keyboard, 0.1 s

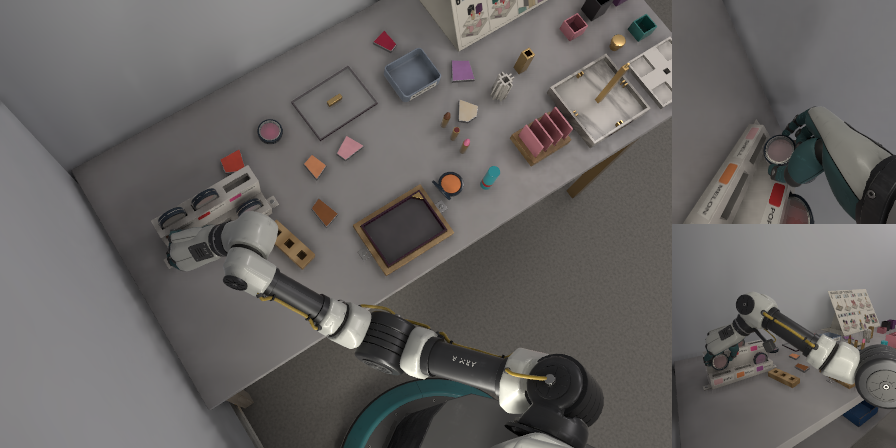R -258 1399 373, -34 79 51, -83 0 -55, 32, tips 16 15 124, 15 78 125, 6 45 63, -10 43 56, -22 42 51. Base. Camera 1485, 2 96 28, 100 -3 0

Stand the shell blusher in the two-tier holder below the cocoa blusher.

> f4 x15
